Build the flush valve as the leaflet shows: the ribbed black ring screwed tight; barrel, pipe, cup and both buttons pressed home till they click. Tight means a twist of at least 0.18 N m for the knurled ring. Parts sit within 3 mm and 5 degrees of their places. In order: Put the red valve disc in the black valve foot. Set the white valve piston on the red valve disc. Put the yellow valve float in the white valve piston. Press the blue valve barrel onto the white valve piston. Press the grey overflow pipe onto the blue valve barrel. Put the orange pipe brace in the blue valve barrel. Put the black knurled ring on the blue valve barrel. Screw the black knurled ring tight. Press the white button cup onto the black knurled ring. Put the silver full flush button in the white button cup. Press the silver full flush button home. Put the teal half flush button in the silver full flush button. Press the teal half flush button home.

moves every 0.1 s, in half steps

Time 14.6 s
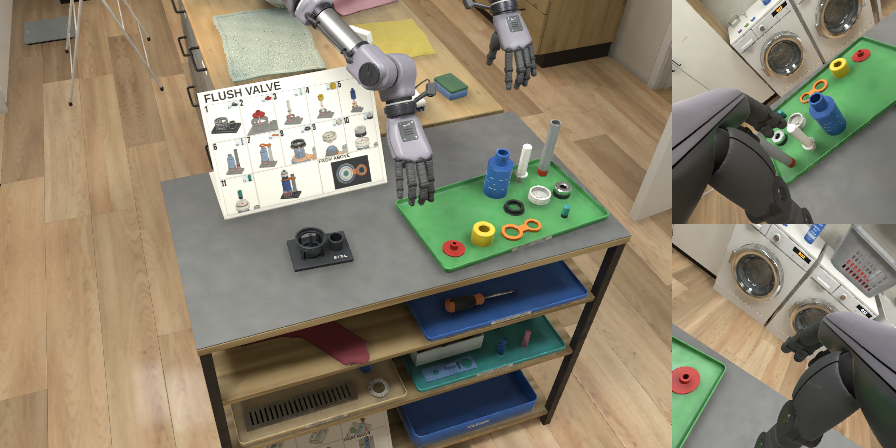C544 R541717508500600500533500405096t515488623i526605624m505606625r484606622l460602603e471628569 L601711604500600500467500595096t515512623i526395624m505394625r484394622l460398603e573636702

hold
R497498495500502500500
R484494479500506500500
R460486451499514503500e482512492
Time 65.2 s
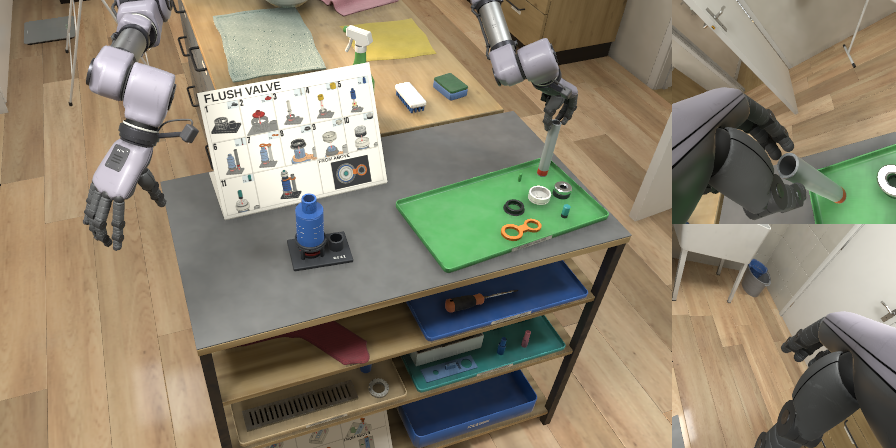C544 R416692449500600500449500414096t515488623i526605624m505606625r484606622l460602603e407640551 L632729577500600500421500439034t515477624i523428625m505427625r489460566l473462559e572643625

L503516501t500496500i499505500m500505500
L500508500i499505500
L499502498t500495500i499506500m500505500r500499500
Lt500499500i500501500m500501500l500501500
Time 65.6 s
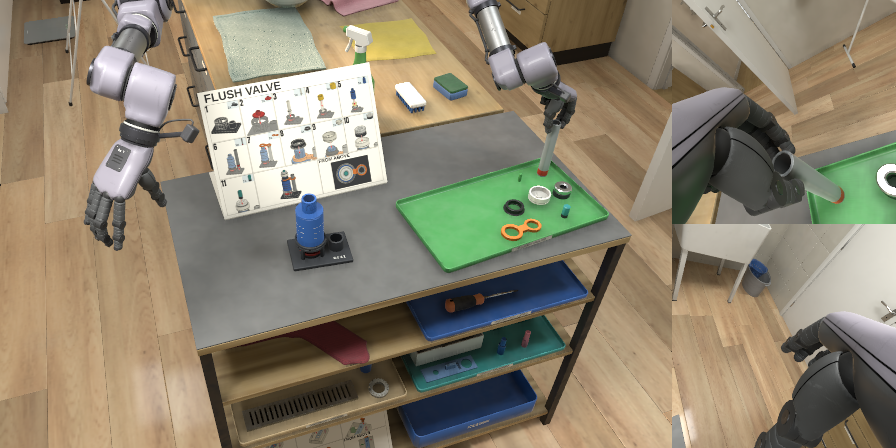C544 R417692449500600500449500414096t515488623i526605624m505606625r484606622l460602603e407640551 L632731577500600500421500439024t515472624i522434626m505433625r489460566l473462560e570645623

Lt501490497i500506498m500505498r500499498l500500499
Lt502480494i499510497m500509497r500500497l500500497
L500496500t502477492i499512496m500511496r500500497
L500476500t502475491i499515496m500511496r500500497
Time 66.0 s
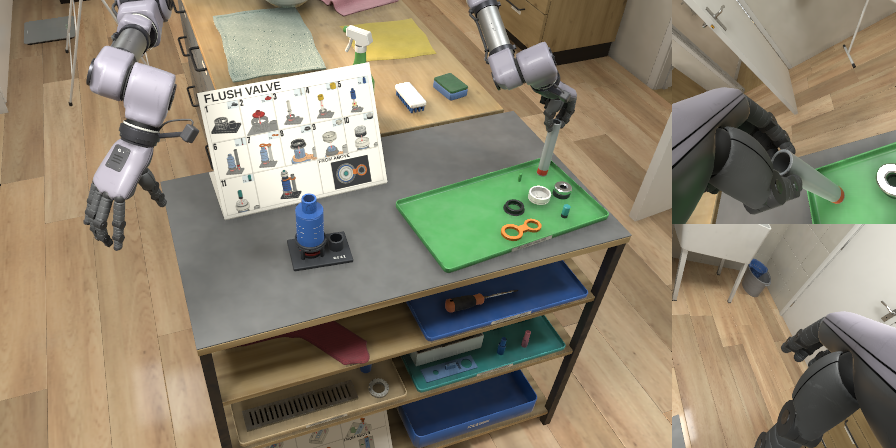C544 R416692449500600500449500414096t515488623i526605624m505606625r484606622l460602603e407640551 L632730577500600500421500439018t515468623i522435625m505436624r489460563l473462557e570645624

L503454501t503475490i499516495m500511495r500500497l500500498
L503446501t503473489i499517495m500512495r500500497l500500498
L496450497t505469486i498519493m500514494r500500497l500500498
L482464487501504502500t505466484i498521492m500516493r500499497l500500498
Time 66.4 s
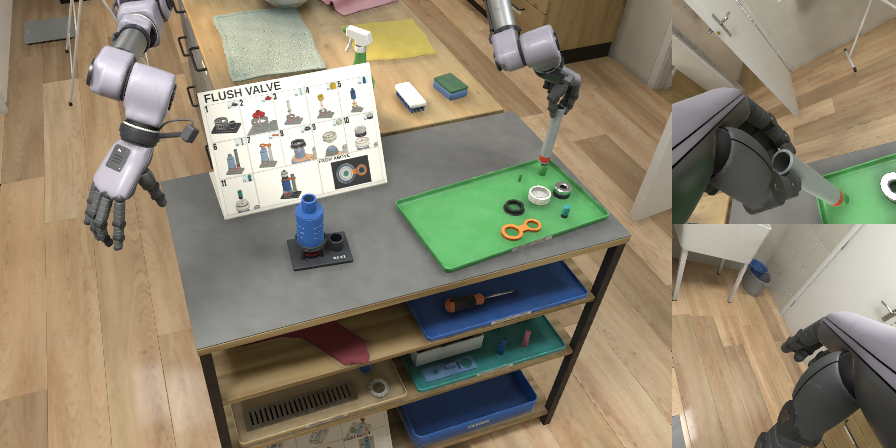C544 R417692450500600500449500414096t515488623i526605624m505606625r484606622l460602603e407640551 L631719577501600500420501440017t514468623i522435625m505437624r489460559l473462555e578635628

L464476472501510502500t506464482i498522491m500517492l500499498
L435486451501516502500t505467485i498521492m500516493r500499498l500499498
L411488432500524500500t504475490i499517494m500512495r500499498l500499498
L398490421500528500500t504474489l500499498
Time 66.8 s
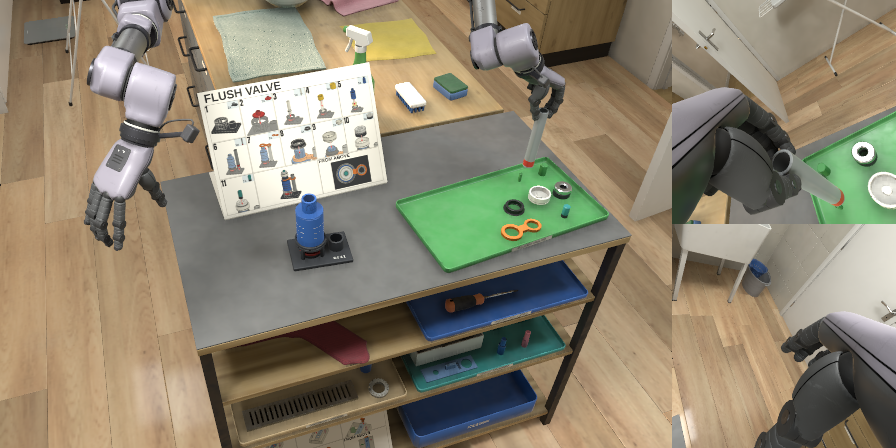C544 R417692449500600500449500414096t515488623i526605624m505606625r484606622l460602603e407640551 L616716565501600500412501452017t514468623i522435625m505437624r488458557l473461552e575638629

L398494421500528500500t505469486i498519493m500514493r500499499
L399496423500530500500t506466484i498521492m500516492l500499499
L399498423500532500500t506464482i498522491m500517491
L398498421500534500500
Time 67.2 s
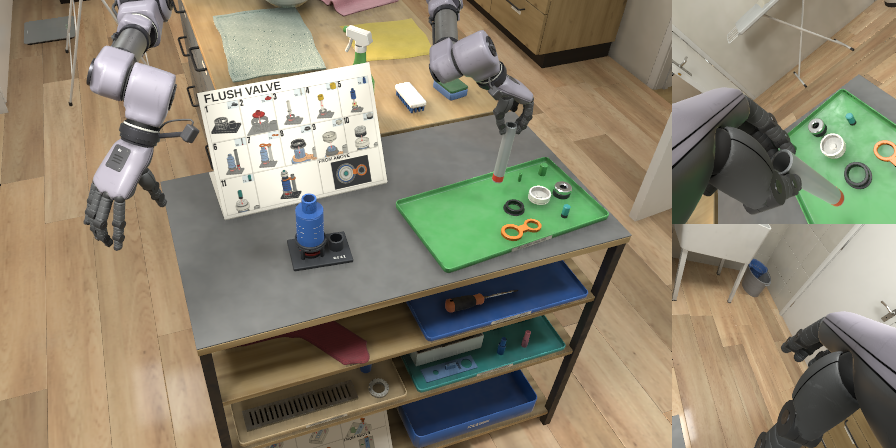C544 R417693450500600500449500414096t515488623i526605624m505606625r484606622l460602603e407640551 L594715548501600500404501473017t515468623i522435625m505437624r488457556l472460551e558655623

L398498421498534501500m500517492
L416500437498528501500
L438500454500518500500
L468500474500508500500t505467485i498521493m500516493
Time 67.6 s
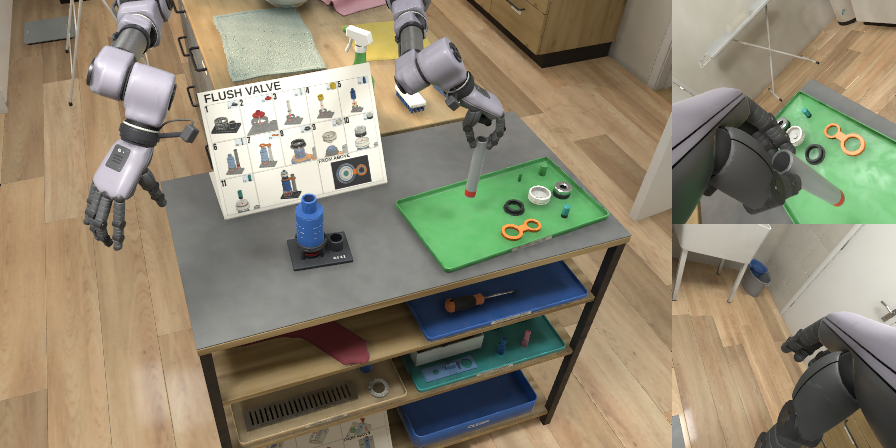C544 R416692449500600500449500414096t515488623i526605624m505606625r484606622l460602603e407640551 L578714536500600500400500490016t515468623i522435625m505437624r488457556l472460551e540665615

Lt504475490i499517494m500512495r500499499
Li499516494
hold
Lt504475490
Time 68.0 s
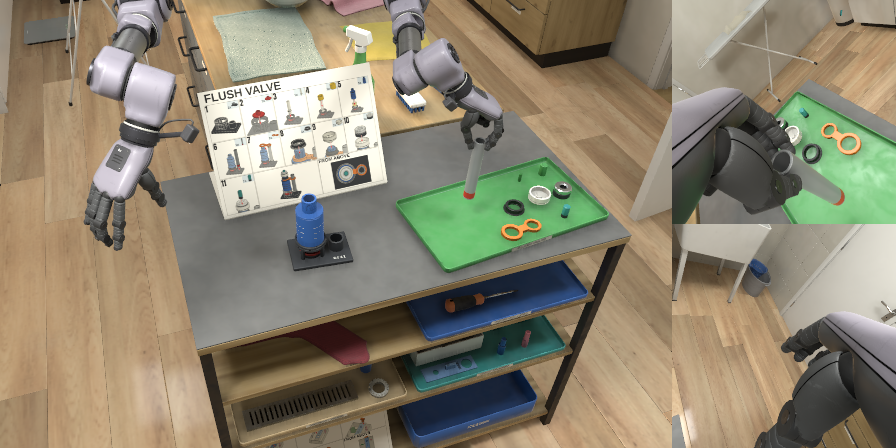C544 R417692449500600500449500414096t515488623i526605624m505606625r484606622l460602603e407640551 L577714536500600500400500490017t515468624i522435625m505437624r488456555l472460551e539665615

B497502494
B491507483
B484513469
B479518458
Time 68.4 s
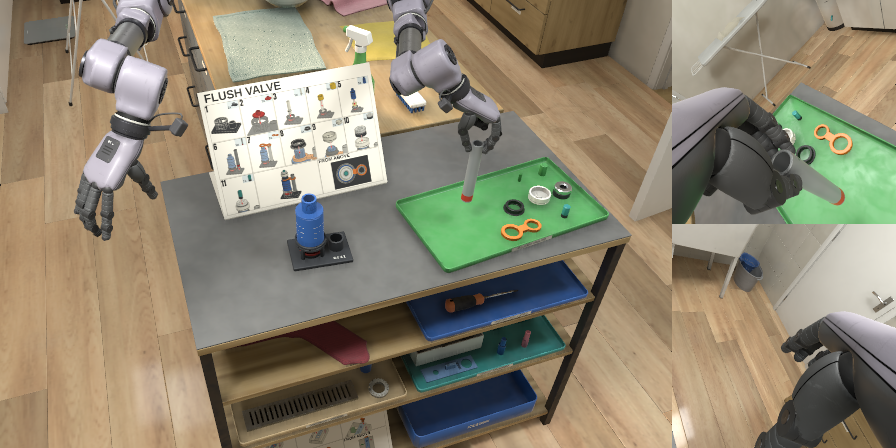C544 R409692457500600500443500418096t515488623i526605624m505606625r484606622l460602603e407640557 L575714532500600500400500497017t515468624i522435625m505437624r488456555l472460551e541665614

B474521448
B470525440
B467529432
L501500502 B464532426
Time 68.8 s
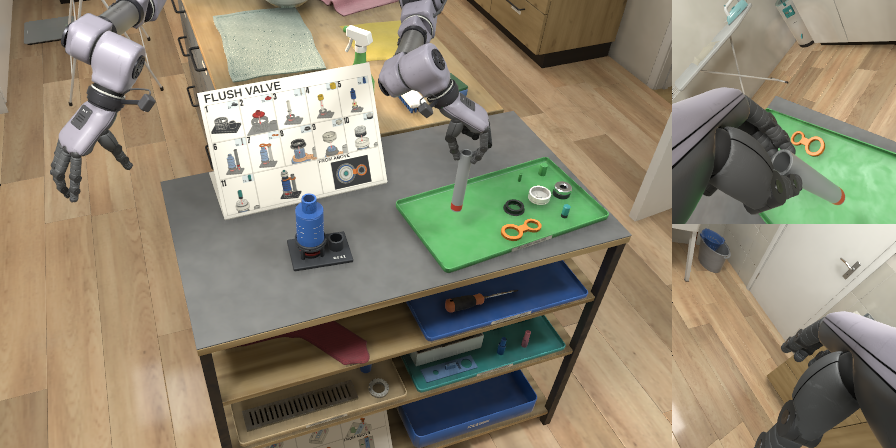C544 R390693481500600500429500430096t515488623i526605624m505606625r484606622l460602603e407640579 L568714524501600500401501516017t515468624i522435625m505437624r488456555l472460551e549665611

B463532425
B462533422
Lt504473489i499517494m500513494r500501501 B464531426
Lt503475491i499516495m500512495 B465530428
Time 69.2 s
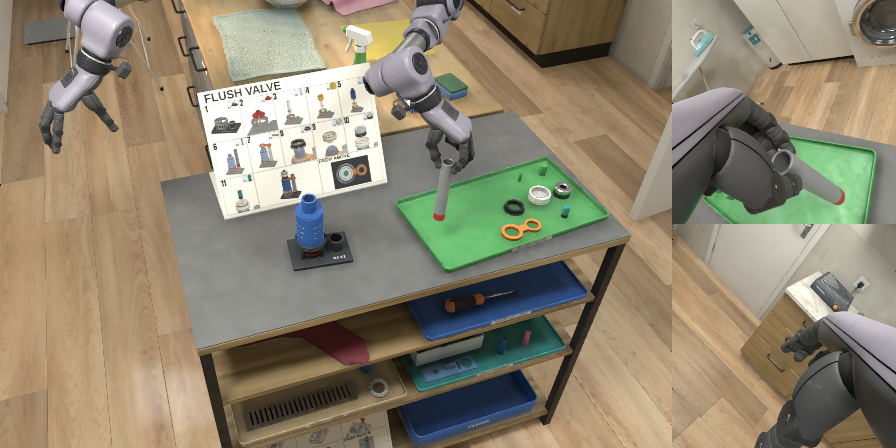C544 R374692515500600500415500448096t515488623i526605624m505606625r484606622l460602603e412640606 L557714516500600500407501538017t515468624i522435625m505437624r488457555l472460551e558665605

B467528433
Lt503475490 B471525440
B476521450
B480517460
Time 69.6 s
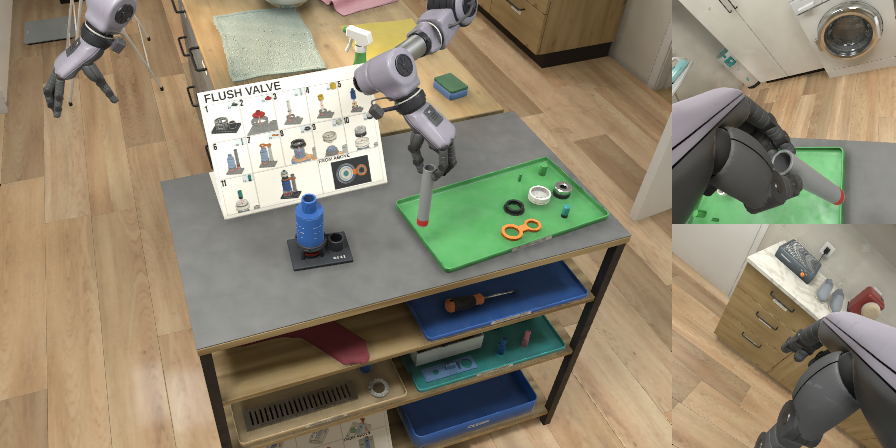C544 R367692542500600500407500463096t515488623i526605624m505606625r484606622l460602603e421640627 L547714512500600500415500553017t515469624i522435625m505437624r488457556l472460551e565665599

B485512471
B492506484
hold
hold
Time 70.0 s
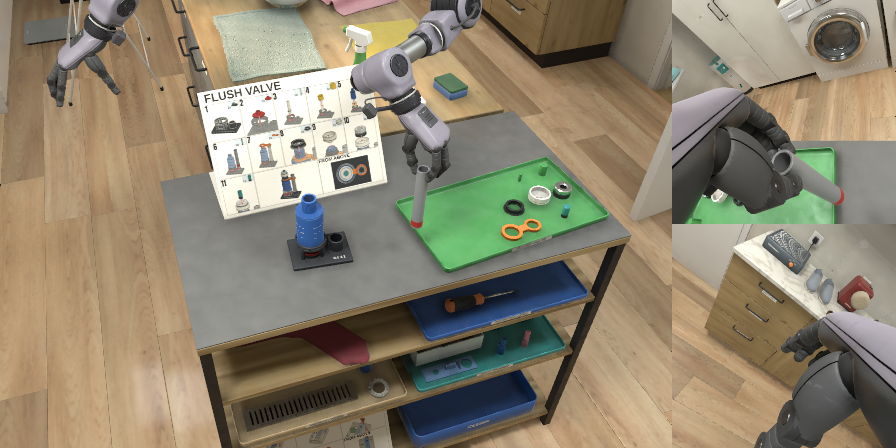C544 R366692549500600500405500467096t515488623i526605624m505606625r484606622l460602603e425640633 L545714511500600500418500557017t515468624i522435625m505437624r488457556l472460551e567665596

hold
hold
hold
L475500500500512500500
L445500500500526500500
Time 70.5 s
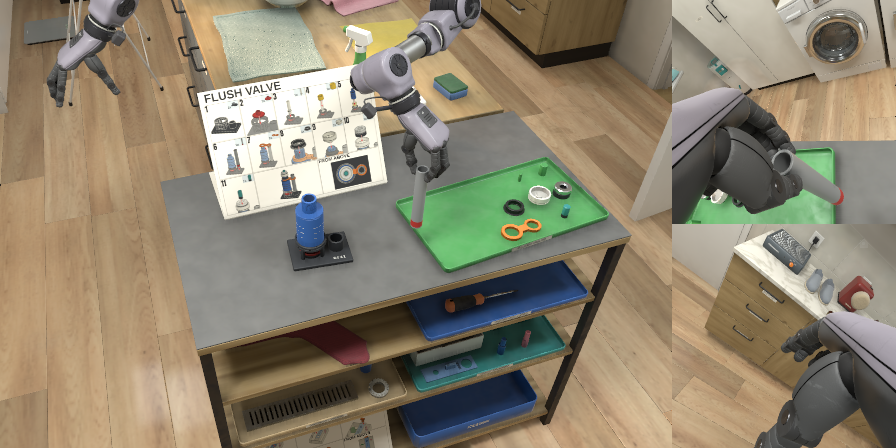C544 R367693549500600500406500467096t515488623i526605624m505606625r484606622l460602603e425640632 L543714511500600500420500560017t515468624i522435625m505437624r488457556l472460551e565666597

L416502500500538500500
L399504498500546500500
L389506497501544502500t504473489i499517494m500512494
L392506495499538503500t504469486i498519493m500514493
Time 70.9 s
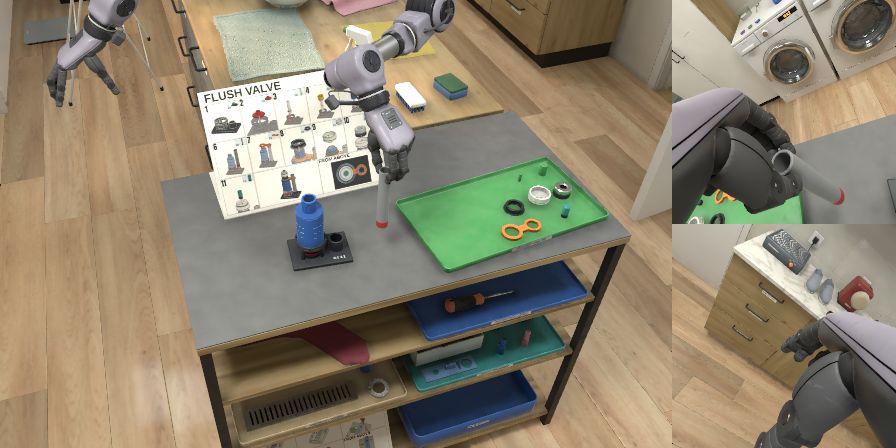C544 R366692549500600500405500467096t515488623i526605624m505606625r484606622l460602603e425640632 L523715511500600501441500581017t515468624i522435625m505437624r488457556l472460551e551669601

L390510494499534503500t505466484i498521492m500516492
L395514495498530501500t505464482i498522491m500517491
L423514496498520501500
L460512497500508500500
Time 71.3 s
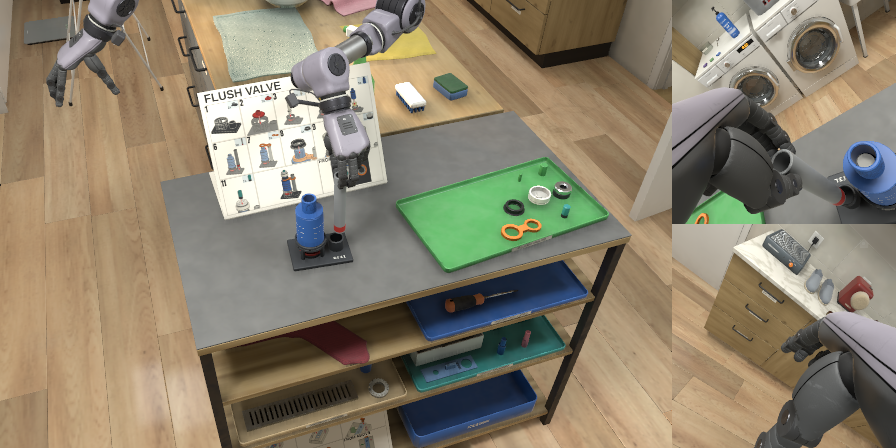C544 R366692549500600500405500467096t515488623i526605624m505606625r484606622l460602603e425640632 L501718510500600500460500592016t515468624i522435625m505437624r488457556l472460551e535669602

L486508499
Lt504471487i498519493m500514493r500499499
L500502500499500503500t503476490i499516494m500512494
hold
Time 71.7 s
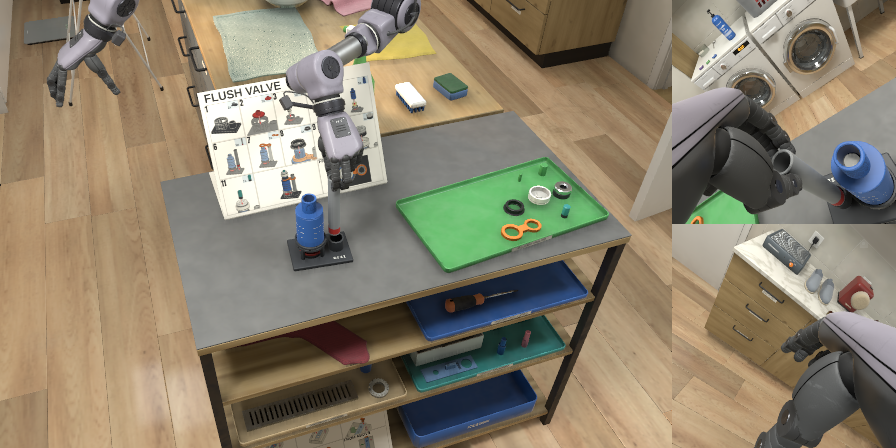C544 R366692549500600500405500467096t515488623i526605624m505606625r484606622l460602603e425640632 L499719510499600500461500592017t515468624i522435625m505437624r488457555l472460551e534668602

L500500500
hold
L503506501497500499500
L505512502495500498500
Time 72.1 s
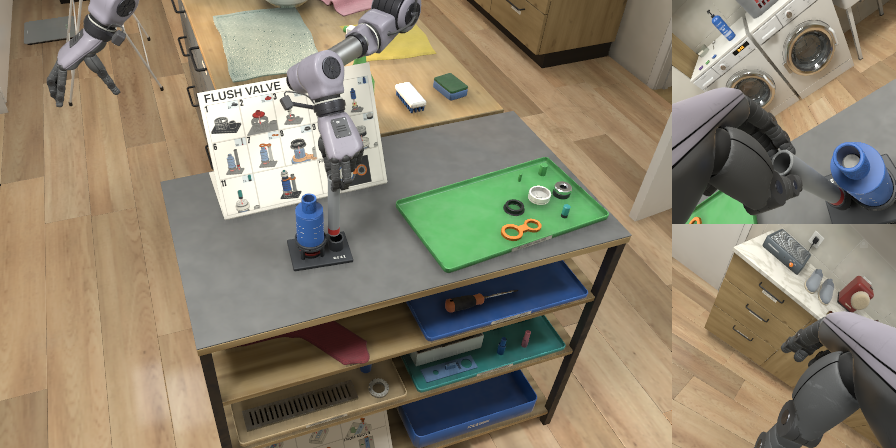C544 R366692549500600500405500467096t515488623i526605624m505606625r484606622l460602603e425640632 L499719509499600499461501592017t515469624i522436625m505438624r488456555l472460551e534668602

L504518503496500497500
L502522499
L499530498
L500532500
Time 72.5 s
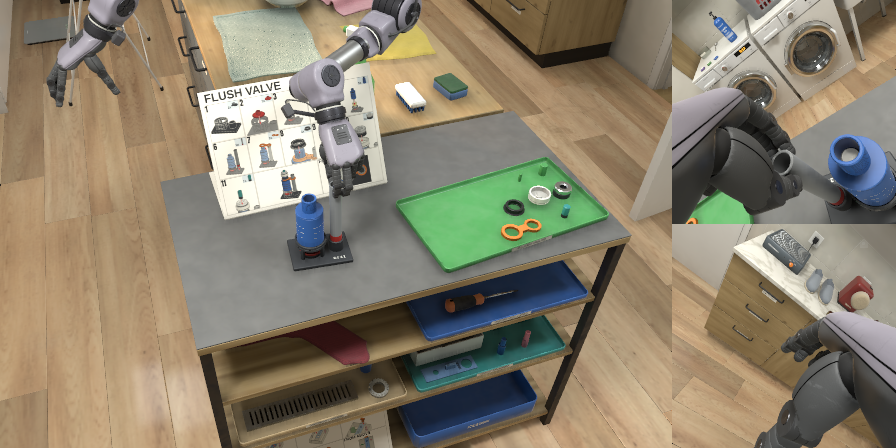C544 R366692549500600500405500467096t515488623i526605624m505606625r484606622l460602603e425640632 L500724509500600497461502592017t515469624i522436625m505438624r488456555l472460551e534669602

L500528500
L500520500
L502518504
L504518507
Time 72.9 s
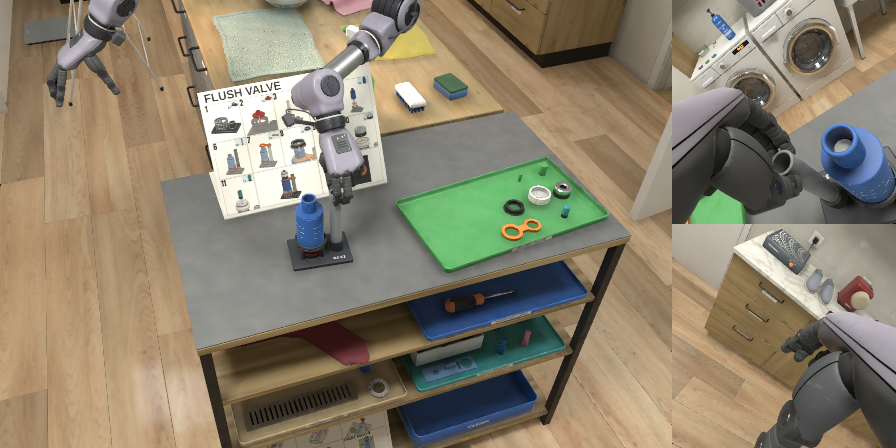C544 R366692549500600500405500467096t515488623i526605624m505606625r484606622l460602603e425640632 L500729510500600497461503592017t515469624i522436625m505438624r488456555l472460551e534668602

L506518511t504473490i499516495r500501501
L505522513t504469487i499518494m500513494
L504522512t505465484i498520493m500515493
Lt504466485
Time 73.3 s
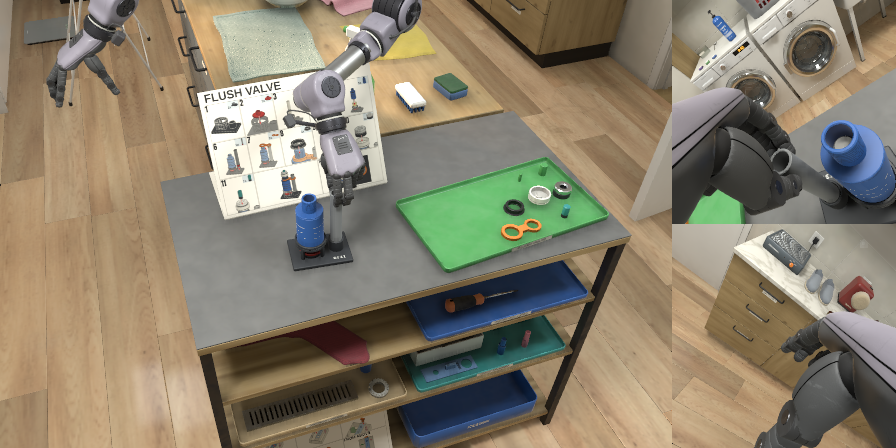C544 R366692548500600500405500467096t515488623i526605624m505606625r484606622l460602603e425640632 L500730510500600496461504592017t515469623i522436625m505437623r488457556l472460551e534669603

L501510506t504469486i499517494m500513495
L499500503t503472488i499516495m500512496
L497494499t503474490i499515496m500511496
L499490498t503476491i499514495
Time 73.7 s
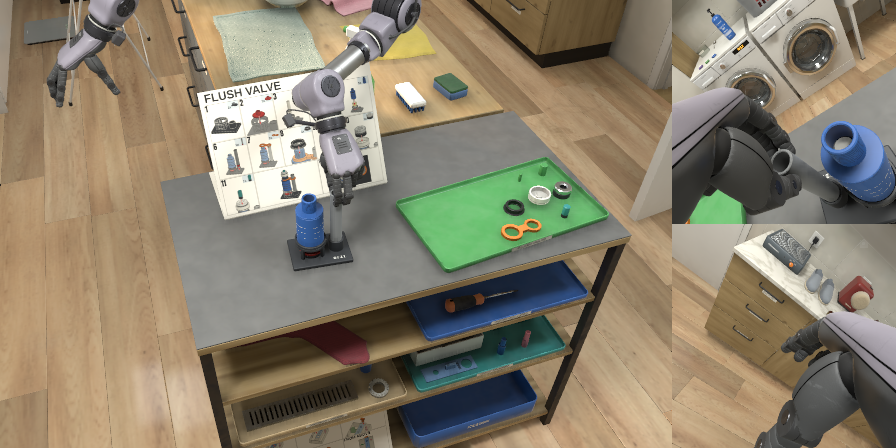C544 R366693549500600500405500467096t515488623i526605624m505606625r484606622l460602603e425640632 L500729510500600497461503592017t515468623i522435625m505437624r488457556l472460551e534669602

L499490498t502483495i499511497m500507497r500499499
Lt502485495i499510497m500506497
Lt502484495
Lt502483494
Lt502487496i499507498m500505498
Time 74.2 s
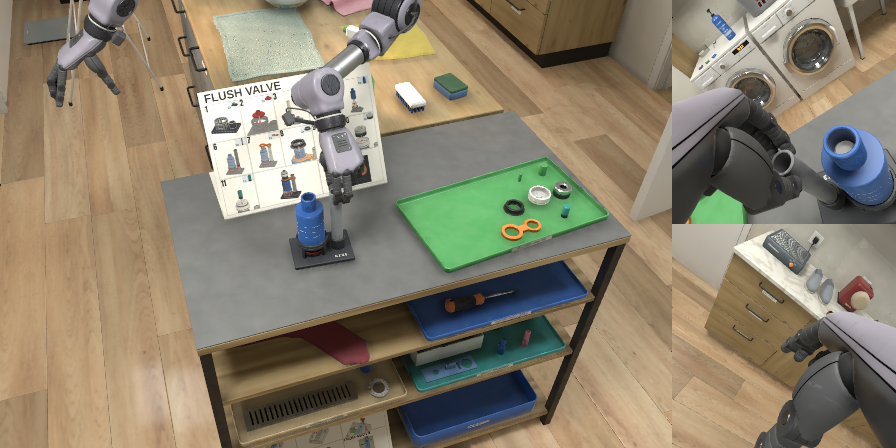C544 R366692549500600500405500467096t515488623i526605624m505606625r484606622l460602603e425640632 L500728510500600497461503592018t515469624i522435625m505437624r488456555l472460551e534668602

L500500500t501496499i500502499m500502499
L500502500t500501500i500499500m500499500
Lt500501500i500499500
L499502498t500501500i500499500m500499500
Lt500501500i500499500m500499500
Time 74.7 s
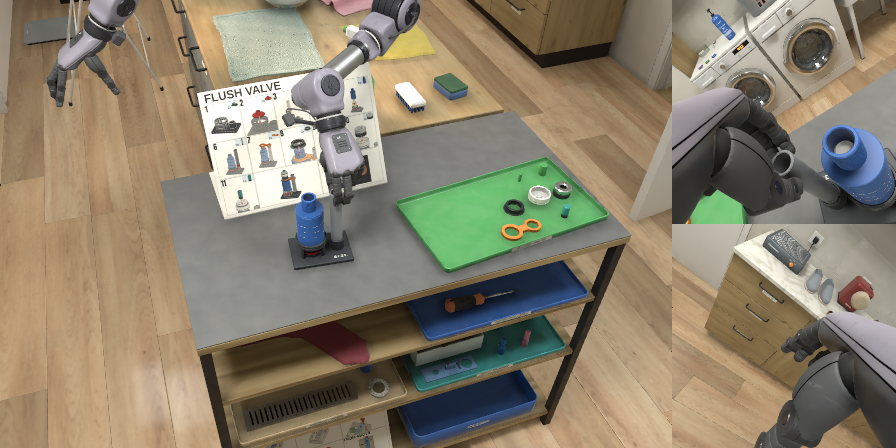C544 R367692549500600500405500467096t515488623i526605624m505606625r484606622l460602603e425640632 L500729510500600497461503592022t515471624i522433625m505435624r488456555l472460551e534668602

Lt500503500i500497500m500497500
Lt500503500m500497500
Lr500501501l500500501
Lr500502505l500501504
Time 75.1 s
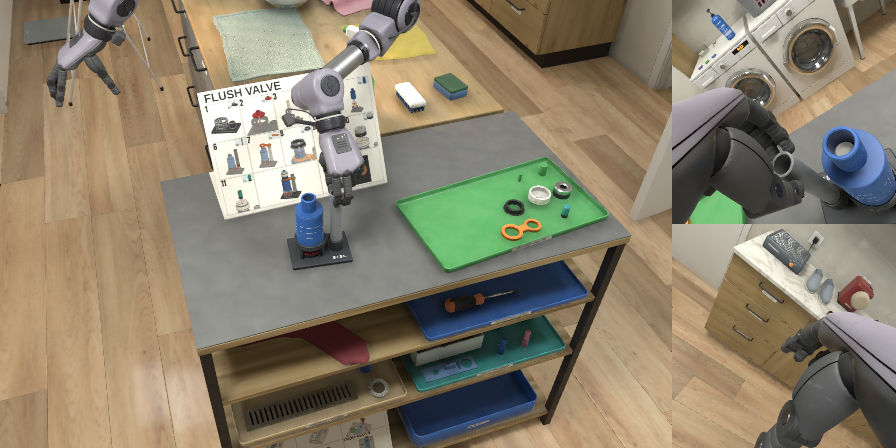C544 R366692549500600500405500467096t515488623i526605624m505606625r484606622l460602603e425640632 L500729509500600497461503592028t515474624i522431626m505432624r488457555l472460551e534668602

L501496502t500502500i500499500m500498501r500503506
L501476502t500506501i500496500m500494501r500502508l500501505
L500460500t500509501i501492500m500491501l500501504
L502466499t500511500i501490500m500489500r500500504l500501504
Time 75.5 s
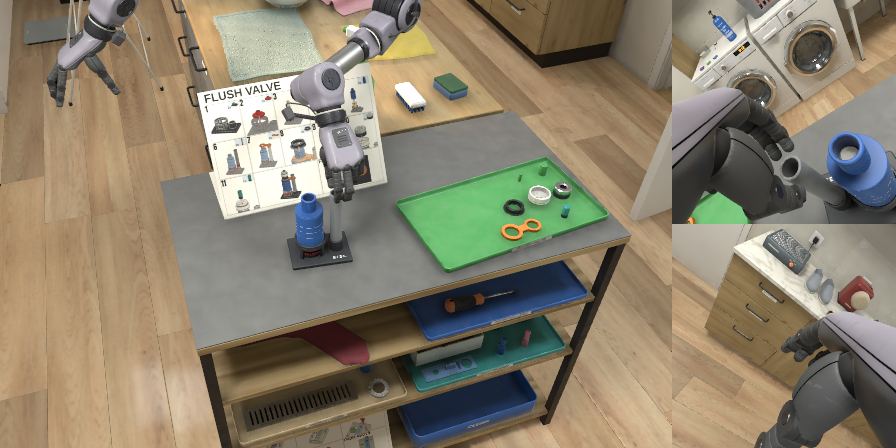C544 R366692549500600500405500467096t515488623i526605624m505606625r484606622l460602603e425640632 L500724510500600497461503592038t515480625i523427626m505427625r489460563l473461557e534669603

L511480503r500500502l500501503
L545490512
L581496520500498500500
L612504526500494500500r500500501
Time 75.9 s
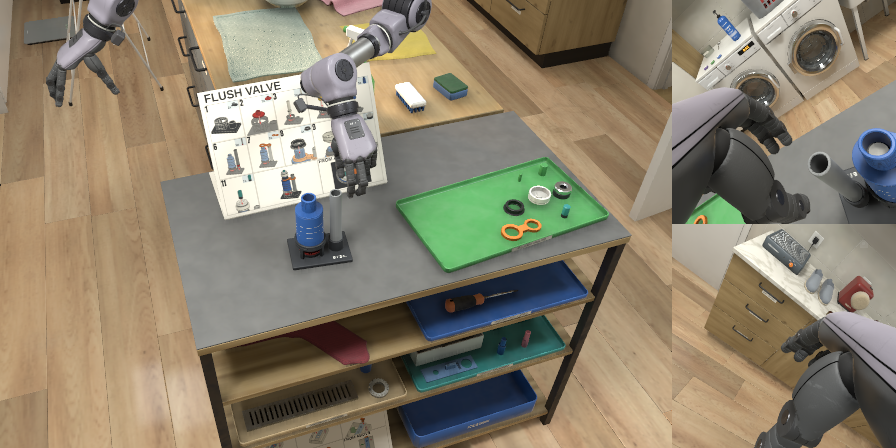C544 R366692549500600500405500467096t515488623i526605624m505606625r484606622l460602603e425640632 L509721512500600497460503592052t515487624i524420626m505419625r489460565l473462560e543669606

L622508527500490500500
L626514527500488500500
L626518527502488499500
L623522526502490499500
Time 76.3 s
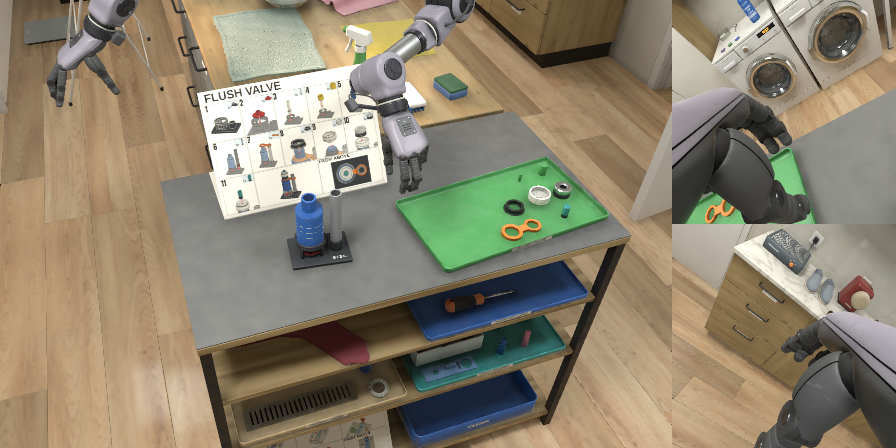C544 R367693549500600500405500467096t515488623i526605624m505606625r484606622l460602603e425640632 L536724518500600498453502588053t514487624i524420626m505419625r489460566l473462560e568666610

L623526522500490500500
L626530523502488499500
L628532522502488499500
L622534520500488500500
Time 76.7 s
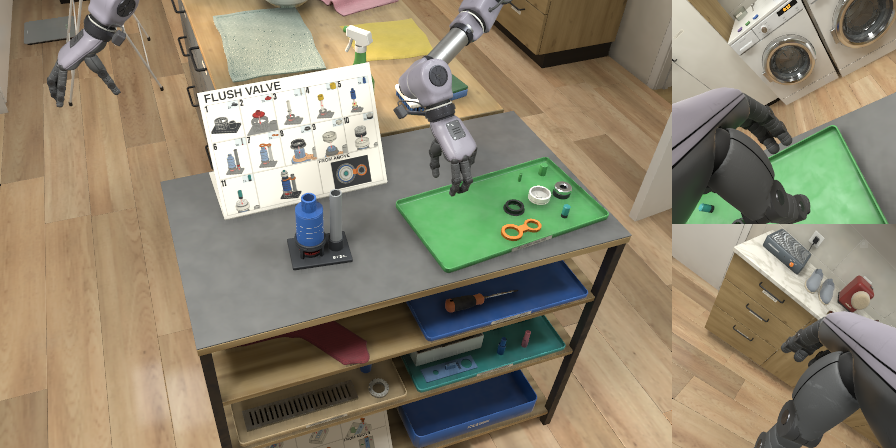C544 R366692549500600500406500467096t515488623i526605624m505606625r484606622l460602603e425640632 L563730523500600499446501584053t515487624i524420626m505419625r489460566l473462560e591656611

L624538519500486500500
L622542516502486499500
L621546514502486499500
L616550512500486500500
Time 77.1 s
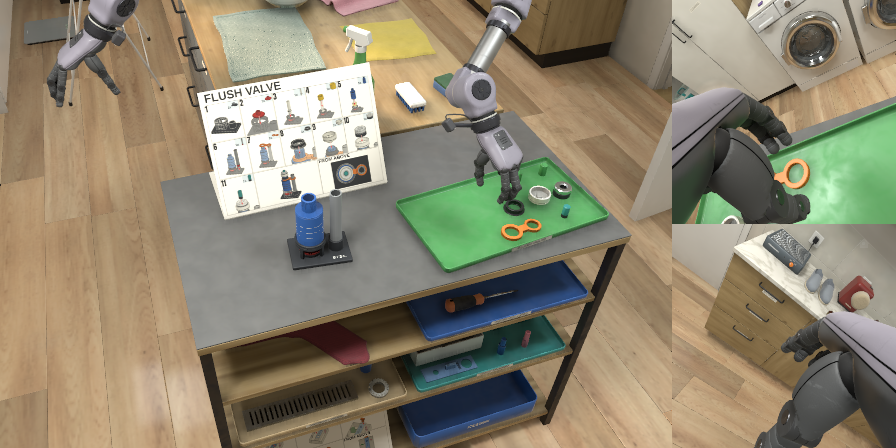C544 R367692549500600500405500467096t515488623i526605624m505606625r484606622l460602603e425640632 L590740526501600499438501578053t515487624i524420626m505419625r489460566l473462560e603647609

L615556510500486500500
L606560506500484500500
L590560501502482499500
L554542503502488499500
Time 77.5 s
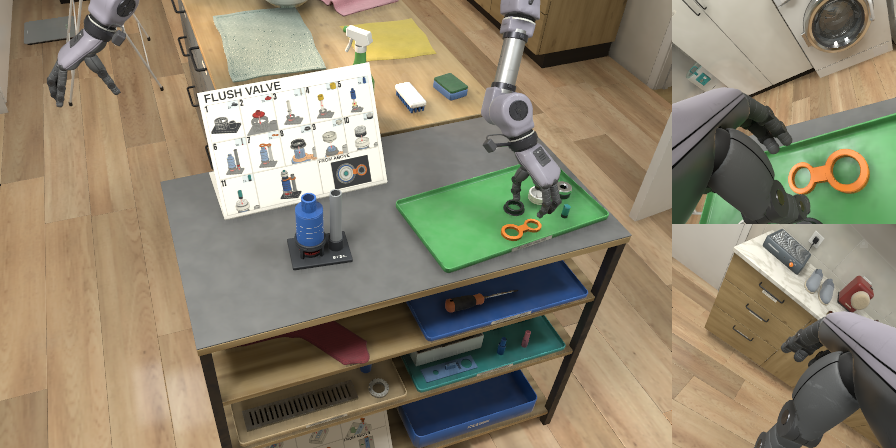C544 R367692549500600500405500467096t515488623i526605624m505606625r484606622l460602603e425640632 L613752528500600500429500570053t515487624i524420626m505419625r489460566l473462560e600649605

L517518502500494500500
L502506499
hold
hold
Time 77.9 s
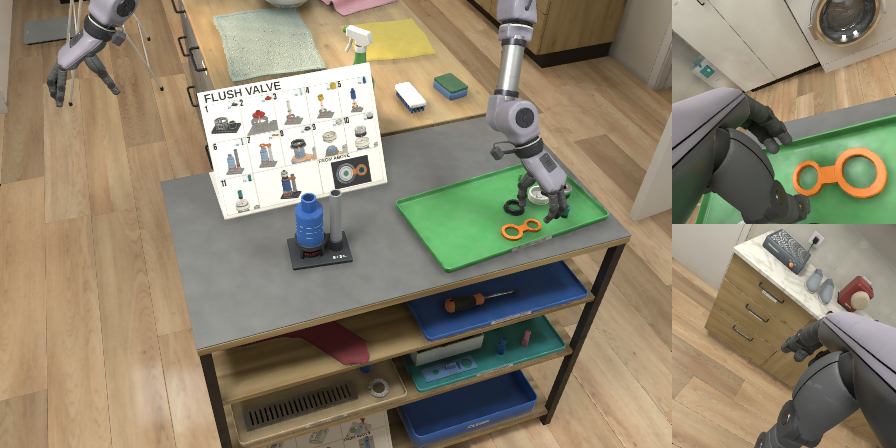C544 R366692549500600500405500467096t515488623i526605624m505606625r484606622l460602603e425640632 L615755528500600500427500568053t515487624i524419626m505419625r489460566l473462560e598650604

hold
L500528500499500498500t501499500
L500554500t501494500i500503500m500502500r500500499l500500499
L496554502t500498500i500501500m500501500r500501500l500501500
